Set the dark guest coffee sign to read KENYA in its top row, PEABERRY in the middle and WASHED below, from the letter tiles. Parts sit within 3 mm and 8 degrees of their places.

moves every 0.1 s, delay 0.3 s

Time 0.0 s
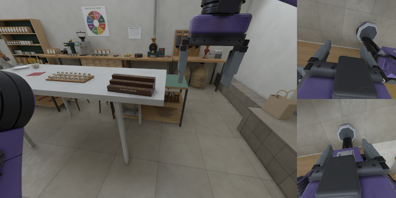C530 R529522314500600500598500482094e555510246 L366542301500600500598500482094e442514277 E510530

hold
R500498500 L500497500
R500492500e500492500 L500491500e500492500
R500483500e500483500 L500483500e500483500
R501474500e499476501 L500475499e500475499
R500468499e497476504 L500469499e498473497
R500470499e498476503 L500470499e498474498
R500473500e499476502 L500473500e499475499
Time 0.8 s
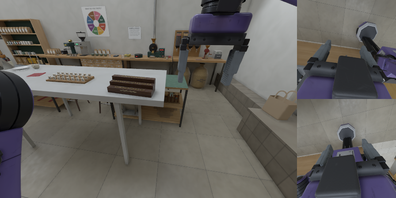C530 R529522314500600500598500482094e555512246 L366542301500600500598500482094e442515277 E510530

R500476501e499476500 L500476500e500476500
R500476501e500476500 L500477501e501476500
R500476500e500475499 L501476500e501476500
R500477499e502474498 L501478500e502476502
R500483499e504475495 L500483499e503479504
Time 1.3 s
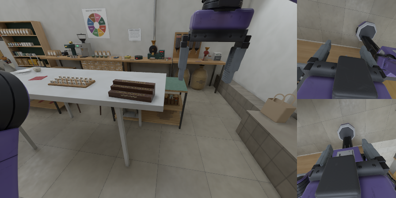C530 R529520314500600500598500482094e554512247 L366540301500600500598500482094e441515276 E510530

Re503484496 L500491500
hold
hold
hold
hold
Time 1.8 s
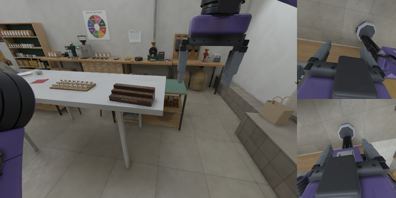C530 R529522314500600500598500482094e555510247 L366542301500600500598500482094e442515277 E510530

hold
R506500499500501500500 L500500499500500500460
R513502498 L500500499500500500460
R526505496500502500500 L500500500500500500461
R537509494500502500500 L501499500
R550511491500503500500
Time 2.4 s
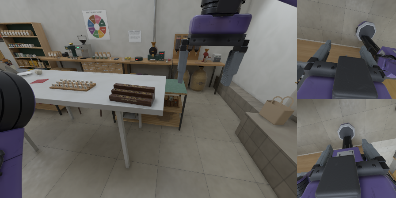C530 R530522314500600500598500481094e555510246 L366542301500600500598500482085e442514277 E510530

R559513490e542498479
R563514490500502500500e550503482
R564514490500502500500e554509485
R563514490500503500500e552513487
R563514490e548516488
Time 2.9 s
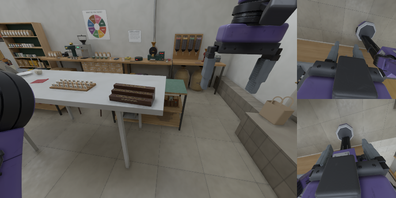C530 R547526311500600500598500478094e567508238 L366542301500600500598500482046e442514277 E510530

R563514490500502499500e544518489
R563514490500502499500e540519490
R563514490499503500500e536520490
R563515490e532520491
R563515490499502499500e529521492
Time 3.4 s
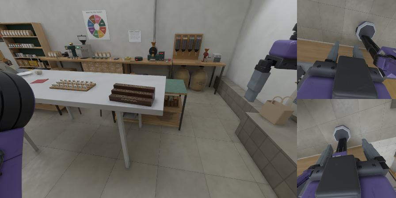C530 R576533306500600501597501475094e590514232 L366542301500600500598500482046e442514277 E510530

R563515490500502499500
R563514490500503499500
R563514490
R563513490500502499500e518518499
R561513491500502500500e517519502
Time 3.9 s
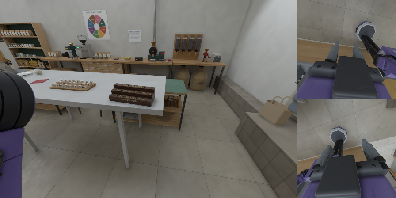C530 R604540302500600500596500472094e605524228 L366542301500600500598500482046e442514277 E510530

R554512492500503500500e513515503
R545510493500503499500e507508503
R531507495
R519503497500502499500
R508500498
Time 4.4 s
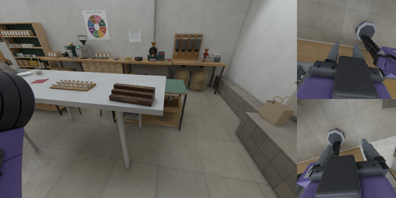C530 R632546298499600500595501468094e613532227 L366542301500600500598500482046e442514277 E510530

R503500499
R501500500
hold
hold
hold
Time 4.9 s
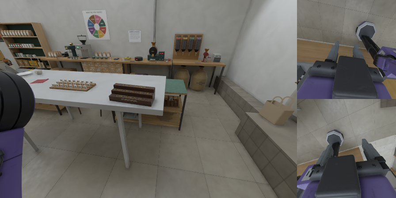C530 R641548296500600500594500465094e615533227 L366542301500600500598500482046e442514277 E510530

L499503500499500499500
L496509501497499498500
L493519503494499496500
L489531504490499493500e481504508
L487543505487498491500e474506510
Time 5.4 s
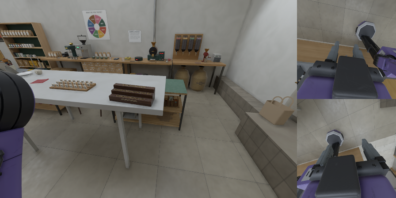C530 R641548296500600500594500465094e614533228 L366542301500600499598500482046e441514277 E510530

L484554504484498489500e467509512
L484564503481498488500e461514515
L485572502480499486500e455518516
L488579499479500485500e451523515
L491584496479501485500e448528513
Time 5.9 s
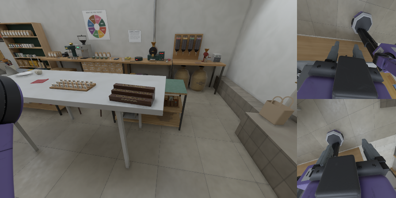C530 R641548296500600500594500465094e614533228 L360560302513597481598484486046e432517281 E510530

L495587493479502485500e446534510
L499589491481502485500e445539506
L504588489484503486500e444542501
L508586488487503487500e447545496
L511583488490502488500e450548490
